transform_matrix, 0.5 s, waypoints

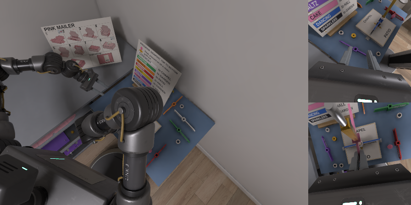R 389 -57 205, 39 -16 -91, -38 -93 0, 5. L 521 187 156, 6 -70 -71, -100 -9 0, 44. Base. Camera 263 -248 961, 36 14 -92, 41 -91 2
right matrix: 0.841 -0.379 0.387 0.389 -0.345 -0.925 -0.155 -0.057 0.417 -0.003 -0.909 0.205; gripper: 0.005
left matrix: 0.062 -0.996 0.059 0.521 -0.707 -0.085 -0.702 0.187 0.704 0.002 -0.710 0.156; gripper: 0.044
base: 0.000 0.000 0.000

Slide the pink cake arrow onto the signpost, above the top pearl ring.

right matrix: 0.840 -0.378 0.388 0.389 -0.345 -0.926 -0.154 -0.055 0.418 -0.004 -0.908 0.122; gripper: 0.000
left matrix: 0.062 -0.996 0.059 0.521 -0.708 -0.086 -0.701 0.188 0.704 0.002 -0.711 0.156
base: 0.000 0.000 0.001
